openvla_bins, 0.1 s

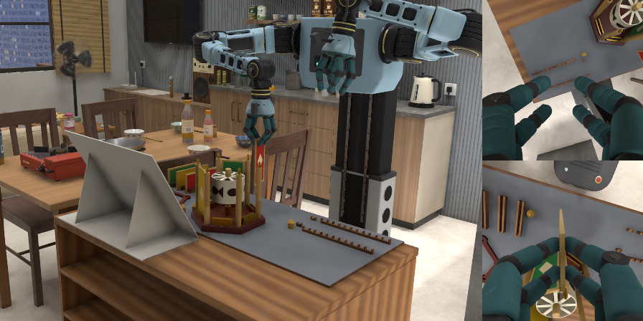R 59 -62 1692, -1 98 22, 89 11 -45, 0, tips 19 -8 130, 19 7 131, -19 7 130, -19 -8 130. L 232 -188 1384, -17 97 17, -45 -23 86, 24, tips 19 20 131, 19 -20 131, -19 -20 131, -19 20 131. Base. Camera 590, 2 -97 -25

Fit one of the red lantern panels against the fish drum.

139 128 114 126 136 125 0 128 128 128 128 128 128 128 128 128 128 128 128 128 128 128 128 128 128 54 128 128 128 128 128 128 128 128 128 128 128 128 128 128 128
